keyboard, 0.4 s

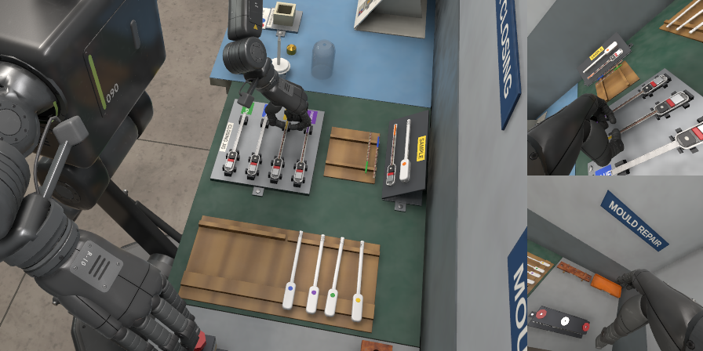R -134 608 273, 0 100 0, 93 0 -35, 96, tips 15 -12 123, 21 106 124, 4 106 125, -13 107 122, -28 104 102. L 52 1071 943, -3 100 1, -99 -4 15, 3, tips 17 -34 106, 18 -60 108, 6 -44 74, -9 -40 66, -21 -39 60. Base. Camera 1102, 0 80 60, 100 0 0

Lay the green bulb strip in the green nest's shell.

L> d29 r12 s12 i6 e27 j13 z2
